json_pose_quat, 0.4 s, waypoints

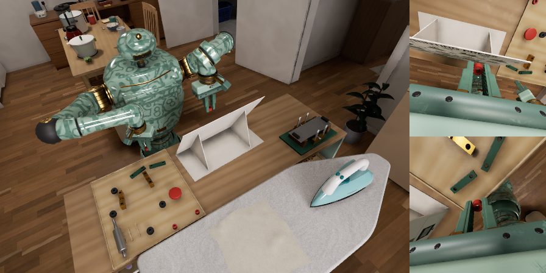R 377 -134 115, -1 2 -100, -58 -82 -1, 16. L 529 127 334, 0 0 -100, 3 -100 0, 17. Base. Camera 1139 -199 889, -63 30 -72, 49 87 -6
{"right": {"position": [0.377, -0.134, 0.115], "rotation": [0.008, -0.953, 0.303, 0.006], "gripper": 0.016}, "left": {"position": [0.529, 0.127, 0.334], "rotation": [0.000, 1.000, 0.017, 0.002], "gripper": 0.017}, "base": [0.000, 0.000, 0.000]}

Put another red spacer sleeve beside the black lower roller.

{"right": {"position": [0.458, -0.186, 0.247], "rotation": [0.004, -0.992, 0.123, 0.003], "gripper": 0.000}, "left": {"gripper": 0.000}}
